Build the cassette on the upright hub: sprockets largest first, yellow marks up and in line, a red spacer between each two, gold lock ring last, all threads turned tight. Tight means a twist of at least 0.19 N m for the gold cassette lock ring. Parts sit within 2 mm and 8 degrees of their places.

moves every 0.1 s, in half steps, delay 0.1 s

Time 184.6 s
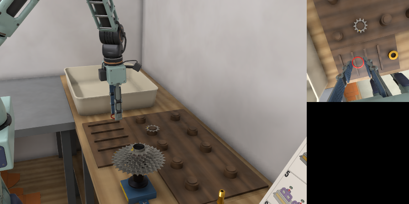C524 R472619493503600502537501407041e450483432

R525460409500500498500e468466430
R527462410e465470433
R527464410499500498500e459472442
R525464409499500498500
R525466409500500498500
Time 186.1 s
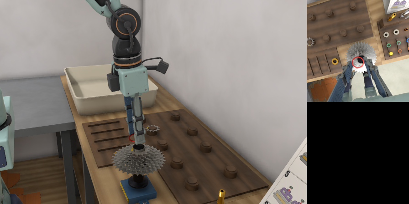C524 R494595418511599505537500407041e423467396

R500510498
hold
hold
hold
R502504500
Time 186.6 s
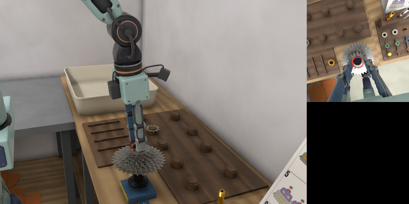C524 R495599414511599504537500407041e425468395

R501508502
R501508502502502499500
R502504500
R504500501500500500500
R504500501
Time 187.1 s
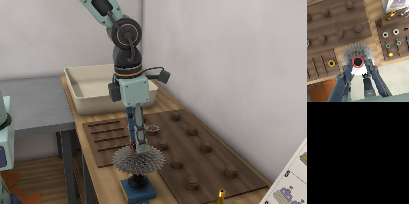C524 R495600415512599505536501407041e426469394

R504504501498500501500
R502506500497500505500
R502504500498500510500
R502504500497500512500
R500504500495500511500
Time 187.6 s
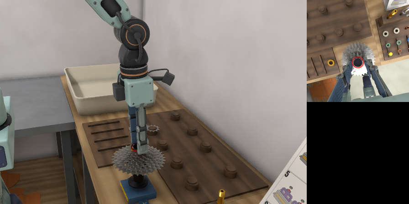C524 R496601415506600503536500407041e430470393

R500502500496500509500
hold
hold
hold
R500500500500500500521
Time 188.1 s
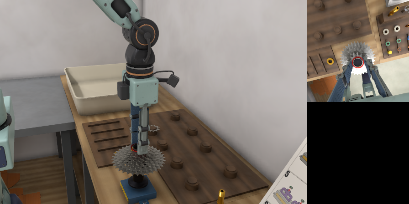C524 R496601415501600500536500407041e434472393

hold
hold
hold
hold
hold
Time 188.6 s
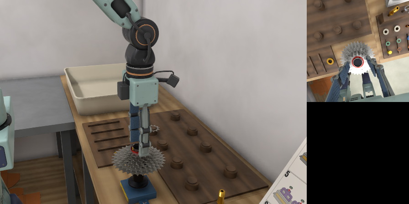C524 R496601415501600500536500407062e434472393

R500494500
R498486501
R500476516500502500500
R506472543500504502500
R510480568500506502500
R511500585500508500500
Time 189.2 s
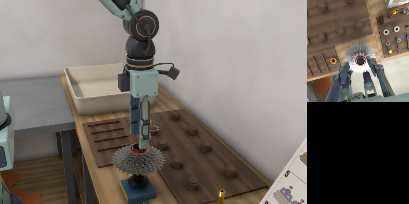C524 R496597419500600500535500406062e432471395

R513514594500508500500
R513522594500508500500
R513526596500510498500
R511528594502508499500e549528533
R511530596502508499500e553532536
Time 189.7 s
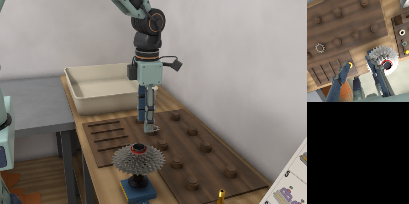C524 R500600444500600499527499404062e443475404

R512532590500508498500
R512534590500508498500
R511536587502508500500
R511540587502508500500
R513544588502508499500
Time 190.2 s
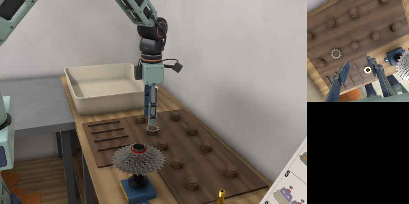C524 R503610470500600500519500402062e457485418

R511548585502508499500
R510554581500510498500
R509552564500508498500
R505542538502504499500
R502526515502502499500
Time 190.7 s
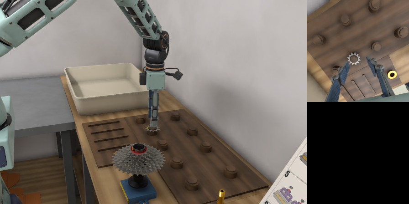C524 R505624492499600499511499401062e466499435

R501510504
hold
hold
hold
hold
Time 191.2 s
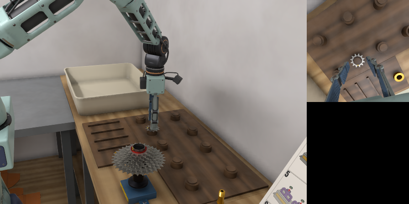C524 R506627494500600500510500401062e467502437

R502510500
R501520502e508514502
R500522502e510516502
R500518502
R500510500
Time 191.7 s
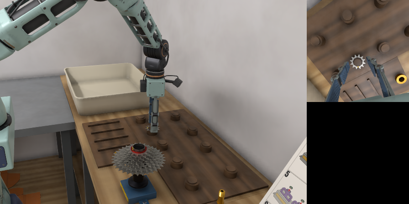C524 R506630494500600500510500401062e469504437

hold
hold
hold
R500500500500498500484
hold
hold
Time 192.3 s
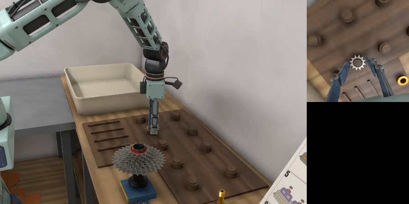C524 R506632494500600500511500401061e469504437

hold
hold
hold
R500494500500500500493
R500484500500500500504
R498470483500498498500
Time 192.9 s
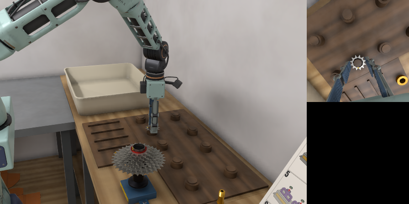C524 R506631494500600500511500401051e469504437

R494454457501492496500
R490442435501488496500
R487442420499486498500
R489446415499486498500
R487450412500486498500e462450431
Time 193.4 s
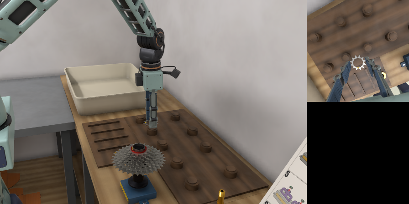C524 R504618481504600501519501402051e461491426

R488452408500486498500e456454429
R488454408499486498500e450458436
R486456410498486500500e444460443
R486458408500486498500e441462448
R487462404500486498500
